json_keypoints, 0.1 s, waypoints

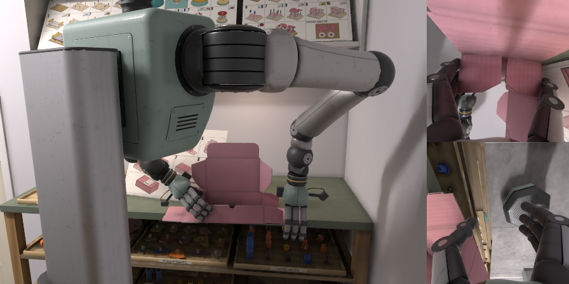R 488 -153 18, -4 6 -100, -83 -55 0, 75, tips 0 -47 145, 23 47 146, 0 45 146, -23 46 146. L 427 149 41, 47 -61 -64, 79 61 0, 126, tips 0 83 141, 23 -67 147, 0 -68 147, -23 -67 147. Base. Camera -431 -592 508, 76 62 -21, 63 -78 -2
{"right": {"points": [493.0, -160.0, 137.7, 527.5, -126.7, 17.9, 448.6, -179.2, 18.1], "thumb": [0.0, -47.3, 145.0], "index": [23.0, 46.7, 146.3], "middle": [0.0, 45.2, 146.2], "ring": [-23.0, 46.1, 146.1]}, "left": {"points": [370.9, 222.1, 117.3, 485.0, 193.8, 40.4, 369.6, 104.3, 40.8], "thumb": [0.0, 83.3, 141.0], "index": [23.0, -66.6, 147.2], "middle": [0.0, -67.9, 147.4], "ring": [-23.0, -67.3, 146.9]}, "base": [0.0, 0.0, 0.000]}

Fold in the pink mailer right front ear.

{"right": {"points": [480.4, -154.7, 153.7, 515.9, -120.8, 34.1, 435.8, -174.0, 33.9], "thumb": [0.0, -48.0, 145.0], "index": [23.0, 46.9, 146.5], "middle": [0.0, 45.5, 146.2], "ring": [-23.0, 46.4, 146.1]}, "left": {"points": [371.4, 222.6, 118.2, 482.1, 190.9, 41.3, 372.2, 107.2, 41.7], "thumb": [0.0, 68.3, 147.6], "index": [23.0, -55.6, 149.9], "middle": [0.0, -63.4, 149.1], "ring": [-23.0, -58.4, 148.9]}, "base": [-0.2, -0.1, -0.001]}
